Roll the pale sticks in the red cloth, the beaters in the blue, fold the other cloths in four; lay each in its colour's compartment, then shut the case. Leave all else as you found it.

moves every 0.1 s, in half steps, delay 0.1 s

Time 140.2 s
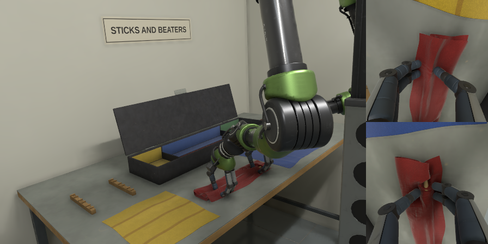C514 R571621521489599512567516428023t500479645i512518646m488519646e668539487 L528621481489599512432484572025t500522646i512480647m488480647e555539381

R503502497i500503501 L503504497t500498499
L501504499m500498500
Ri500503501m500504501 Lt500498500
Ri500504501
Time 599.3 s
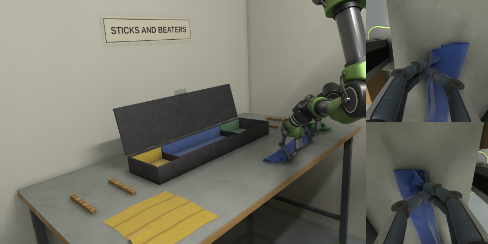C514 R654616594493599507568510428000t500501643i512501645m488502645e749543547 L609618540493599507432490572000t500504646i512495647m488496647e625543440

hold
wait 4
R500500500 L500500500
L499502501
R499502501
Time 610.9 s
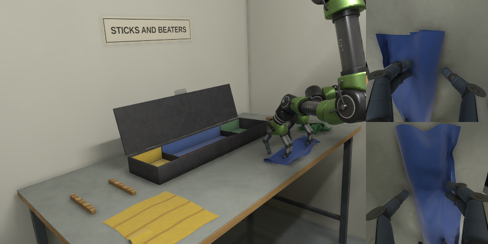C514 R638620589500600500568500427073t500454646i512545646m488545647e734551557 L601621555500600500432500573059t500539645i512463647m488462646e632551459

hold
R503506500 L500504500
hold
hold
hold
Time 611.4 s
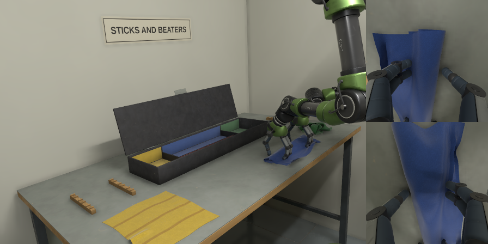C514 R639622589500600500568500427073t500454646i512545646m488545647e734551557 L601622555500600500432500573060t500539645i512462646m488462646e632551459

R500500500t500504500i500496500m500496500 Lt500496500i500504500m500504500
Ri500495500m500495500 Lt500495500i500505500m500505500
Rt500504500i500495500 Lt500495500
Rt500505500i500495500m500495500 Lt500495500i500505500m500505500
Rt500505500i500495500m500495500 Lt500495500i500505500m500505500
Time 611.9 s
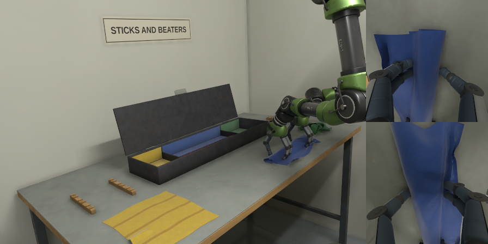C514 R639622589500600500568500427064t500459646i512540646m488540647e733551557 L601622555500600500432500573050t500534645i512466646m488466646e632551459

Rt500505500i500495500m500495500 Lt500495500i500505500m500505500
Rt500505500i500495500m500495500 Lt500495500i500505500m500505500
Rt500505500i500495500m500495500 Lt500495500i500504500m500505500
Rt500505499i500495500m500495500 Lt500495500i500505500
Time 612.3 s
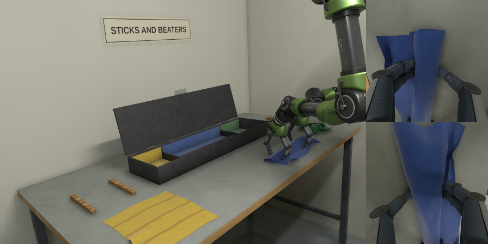C514 R639622589500600500568500427055t500463646i512536647m488536647e733551557 L601622555500600500432500573043t500530646i512470646m488470646e632551459

Rt500506499m500495500 Lt500494500m500505500
Rt500502500i500495500m500495500 Lt500499500i500505500
Rt500501500
Lt500499499i500506500m500501500
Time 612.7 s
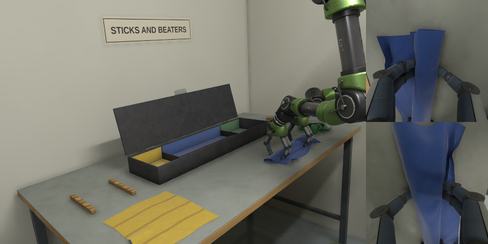C514 R639621589500600500568500427054t500463646i512535647m488534647e733551557 L601621555500600500432500573042t500530646i512471647m488470647e632551459

Rt500501500i500495500m500495500
Ri500495500m500495500 Li500502500
Rt500501500i500495500m500494500 Lt500495499i500504499m500504499
Rt500501499i500494499 Lt500491498i500506499m500507499
Rt500501499m500494499 Lt500488497i500509498m500509498
Rt500500499i500494499m500494499
Rm500494500
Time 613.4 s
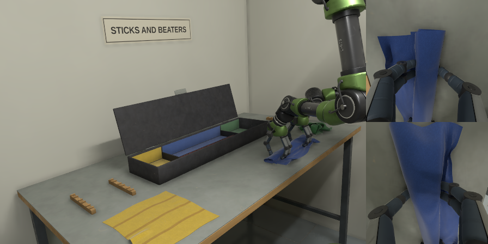C514 R639621589500600500568500427054t500460646i512531647m488531647e733551557 L601622555500600500431500573042t500530646i512472647m488471647e632551459

Rt500501500i500495500
Rt500501500i500495500m500495500
Rt500501500i500495500m500494499
Rt500501500i500494500m500494500
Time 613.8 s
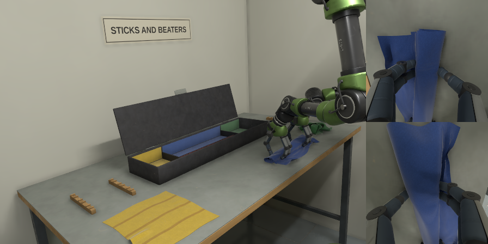C514 R639621589500600500568500427054t500457646i512528647m488528647e733551557 L601622555500600500431500573041t500530645i512472647m488471647e632551459

Rt500501500m500494500
Rt500501500i500494500m500494500
Rt500501500i500493499m500493499
Rt500501500i500493499m500493499
Rt500501500i500493499m500493499
Rt500501500i500493499m500496499
Rt500501500m500498499
Rt500501500i500498499m500498499
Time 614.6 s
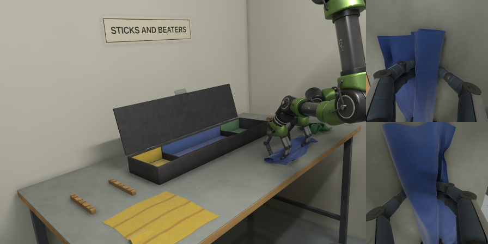C514 R639621589500600500568500427054t500452645i512523647m488524647e733551557 L601622555500600500431500573041t500530645i512472647m488472646e632551459

Rt500505500i500495499m500495499
Rt500509500i500493498m500492498
Rt500512499i500491497m500491497
hold
hold
Rm500491498
Ri500491498
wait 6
R500498500 L501500499
R500496500 L501498499
R500494500 L501496499
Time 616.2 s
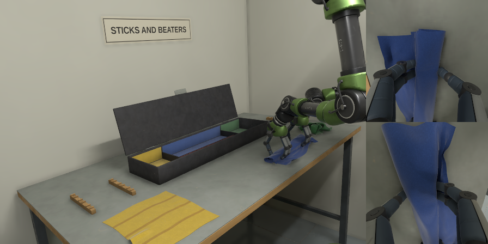C514 R639621589500600500568500427053t500453645i512523647m488524647e733551557 L601622555500600500431500573041t500530645i512472647m488472646e632551459

R500492500 L501492499
R500490500 L501490499
R500488500 L501490499
R500488500 L500490500
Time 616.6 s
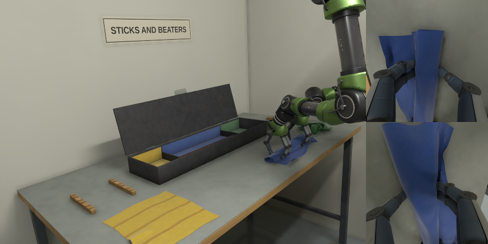C514 R638620589500600500569500427053t500453645i512523647m488524647e734551557 L601620555500600500431500573041t500530645i512472647m488472647e632551459

R500488500 L500490500
R499490501 L500488500
R499490501 L501488499
R499490501 L501488499
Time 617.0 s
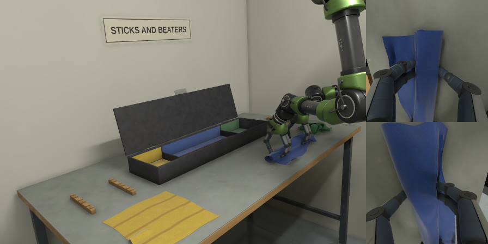C514 R638619589500600500569500427053t500453645i512523647m488524647e734551557 L601619555500600500431500573041t500530645i512472647m488472646e632551459

R500488500 L501490499
R500490500 L501492499
L501494499
R500496500
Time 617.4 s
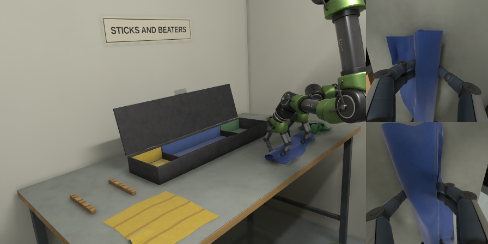C514 R638617589500600500569500427053t500454645i512523647m488524647e734551557 L601617555500600500431500573041t500530645i512472647m488472646e632551458

hold
hold
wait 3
R500494500 L499492501
R499486501 L497486503
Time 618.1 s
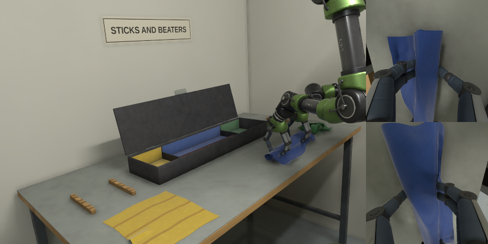C514 R638617589500600500569500427053t500454645i512523647m488524647e734551557 L601617555500600500431500573041t500530645i512472647m488472646e632551458

R497478503 L494478505
R496472504 L494472508
R495468507 L492468509
R495466507 L492464509
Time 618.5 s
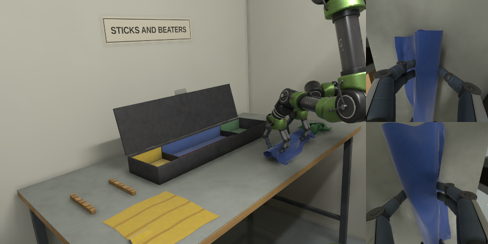C514 R637612590500600500568500427053t500453645i512523647m488524647e733551557 L600613556500600500431500573041t500530645i512472647m488472647e632551460

R495466507 L492464509
R496468504 L492466509
R494466505 L490466509
R494468505 L490466509
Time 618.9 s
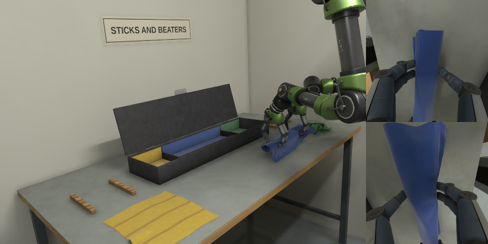C514 R637607591500600500568500427053t500453645i512524647m488524647e732551557 L599607558500600500431500573041t500530645i512472647m488472647e632551461

R494470505 L491470508
R497478503 L495478507
R499486501 L497486503
hold
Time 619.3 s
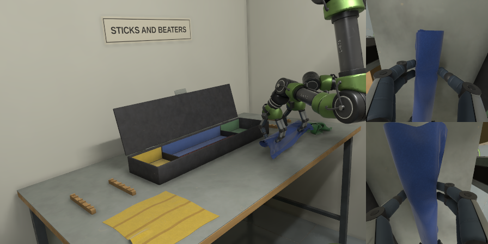C514 R635603592500600500568500427053t500453645i512523647m488523647e731552557 L597603559500600500431500573041t500530645i512472647m488471647e632552463

hold
hold
L501500499
hold
hold
R503500497 L501500499
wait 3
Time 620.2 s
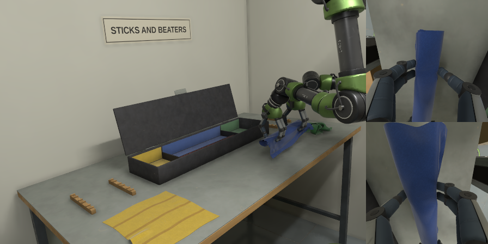C514 R636603592500600500568500427053t500453645i512523647m488523647e731552557 L597602559500600500432500573041t500530645i512472647m488471647e632552463

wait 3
B500504500
B500514500
B500527499
B500541499
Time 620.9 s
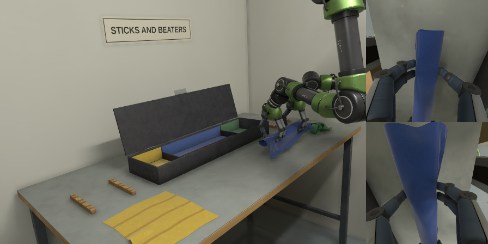C514 R635603591499600500568500427053t500453645i512523647m488523647e729552555 L596602558500600500432500573041t500530645i512472647m488471647e630552462

B500552499
B500559499
B500562499
B500563499
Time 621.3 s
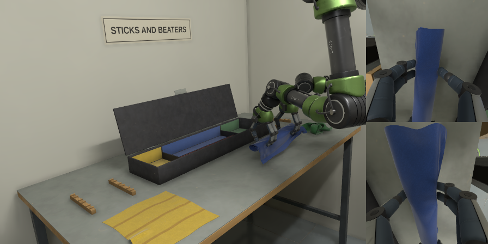C514 R620603577500600500568500427053t500453645i512523647m488523647e715552542 L581602544500600500432500573041t500530645i512472647m488471647e616552448

B500559499
B500552499
B500542499
B500530500
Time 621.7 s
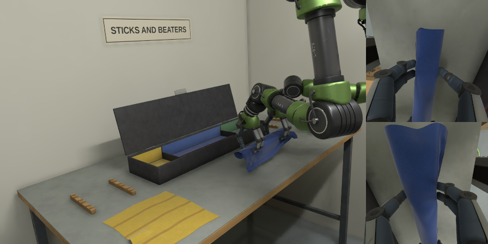C514 R600603559500600500568500426053t500453645i512523647m488523647e695552522 L562603526500600500432500573041t500530645i512472647m488471647e595552429

B500516500
hold
hold
hold
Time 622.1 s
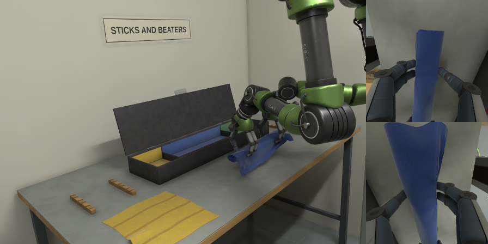C514 R596603554500600500568500426053t500453645i512523647m488523647e692552519 L557603522500600500432500573041t500530645i512472647m488471647e592552426

hold
L498500494
hold
hold
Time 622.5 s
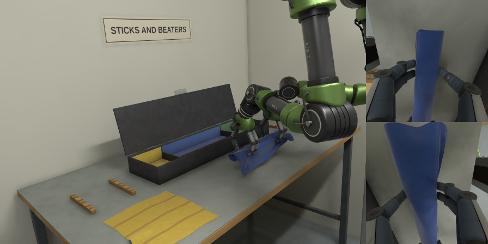C514 R597603555500600500568500426053t500453645i512523647m488523647e692552519 L558602523500600500432500573041t500530645i512472647m488471647e592552426

hold
hold
hold
hold
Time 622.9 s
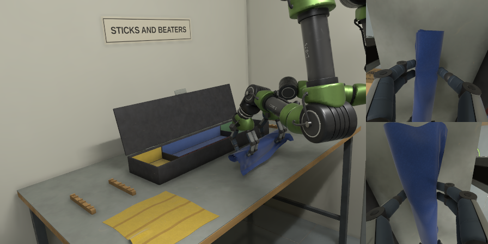C514 R597603555500600500568500426053t500453645i512523647m488523647e692552519 L558602523500600500432500573041t500530645i512472647m488471647e592552426

hold
hold
hold
hold
